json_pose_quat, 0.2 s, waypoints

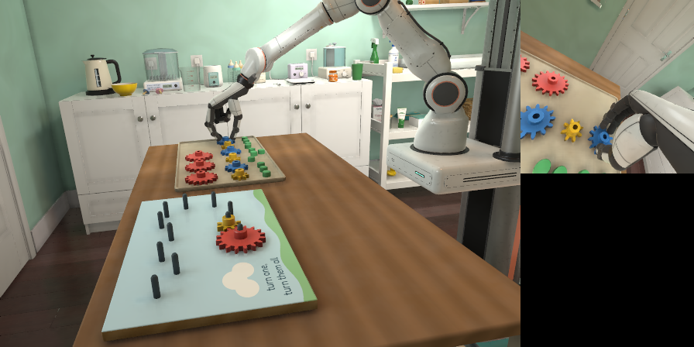R 705 -321 37, 0 0 -100, 96 -26 0, 30, tips 21 41 177, 34 92 178, 9 93 178, -14 57 94, -30 55 85. Base. Camera 813 1089 348, -15 -94 -31, -98 18 -5
{"arm": {"position": [0.705, -0.321, 0.037], "rotation": [0.001, 0.794, 0.607, 0.000], "gripper": 0.030, "thumb": [0.021, 0.041, 0.177], "index": [0.034, 0.092, 0.178], "middle": [0.009, 0.093, 0.178], "ring": [-0.014, 0.057, 0.094], "little": [-0.030, 0.055, 0.085]}, "base": [0.000, 0.000, 0.000]}

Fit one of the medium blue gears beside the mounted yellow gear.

{"arm": {"position": [0.705, -0.321, 0.036], "rotation": [-0.002, 0.794, 0.607, -0.002], "gripper": 0.022, "thumb": [0.021, 0.046, 0.176], "index": [0.034, 0.088, 0.178], "middle": [0.009, 0.088, 0.178], "little": [-0.030, 0.056, 0.085]}, "base": [0.001, 0.000, -0.001]}
